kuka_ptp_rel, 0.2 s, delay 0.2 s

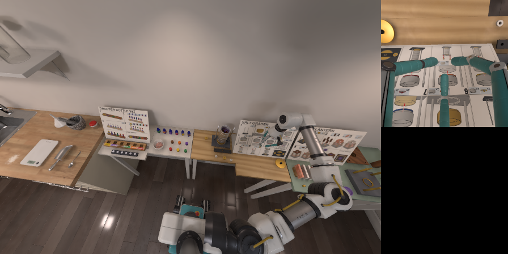R joints 105 64 -93 74 -87 99 130, 566 -444 1056, 0 0 -100, 49 87 0, 28, tips 0 -20 199, 18 10 199, -17 10 199. Torso joints 363. Base. Camera 75 1 1877, 56 10 -82, 16 -99 -1

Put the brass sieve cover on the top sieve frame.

PTP_REL {A1 -2.09, A2 2.50, A3 -0.07, A4 -3.05, A5 -0.69, A6 -2.12, A7 -5.55}
GRIP(27.9)
